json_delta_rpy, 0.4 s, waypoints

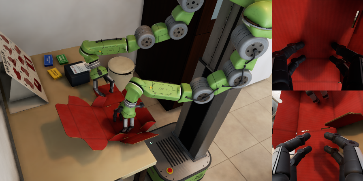R 507 -182 50, -17 64 -74, 97 -2 -24, 30, tips 18 -23 146, 18 22 146, -18 23 146, -18 -23 147. L 521 29 22, 21 -1 -98, 3 100 0, 60, tips 18 38 147, 18 -38 146, -18 -37 147, -18 38 147. Base. Camera 937 717 1062, -40 -59 -70, -87 47 11

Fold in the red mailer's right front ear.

{"right": {"position": {"x": -17.1, "y": -31.3, "z": 0.4}, "rotation": {"roll": 1.8, "pitch": -7.4, "yaw": 3.7}, "grip": 0.23, "thumb": {"thumb_x": 0.0, "thumb_y": -1.0, "thumb_z": 0.7}, "index": {"index_x": 0.0, "index_y": 0.2, "index_z": 0.0}, "middle": {"middle_x": 0.0, "middle_y": -0.1, "middle_z": -0.3}, "ring": {"ring_x": 0.0, "ring_y": -0.6, "ring_z": 0.1}}, "left": {"position": {"x": -2.9, "y": -0.8, "z": -10.2}, "rotation": {"roll": 0.7, "pitch": 0.4, "yaw": 0.3}, "grip": 0.64, "thumb": {"thumb_x": 0.0, "thumb_y": -0.2, "thumb_z": 0.1}, "index": {"index_x": 0.0, "index_y": -20.8, "index_z": 1.0}, "middle": {"middle_x": 0.0, "middle_y": -0.3, "middle_z": 0.0}, "ring": {"ring_x": 0.0, "ring_y": 0.0, "ring_z": 0.5}}, "base": {"forward": 0.1, "left": 0.6, "turn_left": 0.0}}
